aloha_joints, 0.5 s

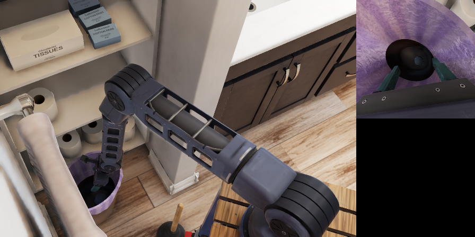R joints 26 92 3 85 -37 -15 -4, 768 -294 278, 32 9 -94, 27 -96 0, 82. Camera 420 340 2010, 5 -51 -86, -96 -26 10
[0.448, 1.609, 0.057, 1.492, -0.653, -0.269, -0.076, 0.74]

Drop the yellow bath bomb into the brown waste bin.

[0.441, 1.518, 0.049, 1.587, -0.624, -0.268, -0.066, 0.74]
